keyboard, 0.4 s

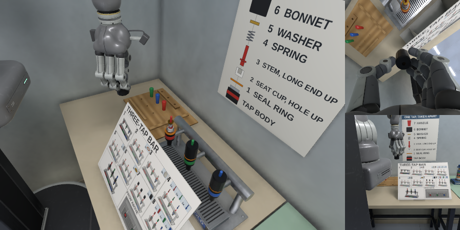R -147 348 576, 5 100 1, -20 2 -98, 37, tips 0 -29 176, 30 23 177, 0 31 179, -30 23 177. Camera 703, 4 65 76, 100 -6 0

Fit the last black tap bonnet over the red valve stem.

> d53 f3 s11 k2 q34 x15 middle 0 -1 0
